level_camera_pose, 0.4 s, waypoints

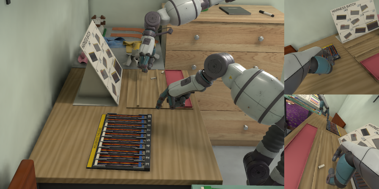R 40 653 1667, 0 100 -5, -35 -5 -94, 16, tips 24 33 133, 25 84 136, 9 55 93. L 154 621 1197, 2 97 25, 100 -2 -3, 0, tips 44 -96 117, 40 -136 150, 7 -50 81. Base. Camera 697, 1 42 91, 100 -3 0
R510663667500600495465495406016t500500500i500500500m500500500 L538655549502597525600498497000t500500500i500500500m500500500 B500500500

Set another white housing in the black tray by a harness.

R510665667498600495463495407016
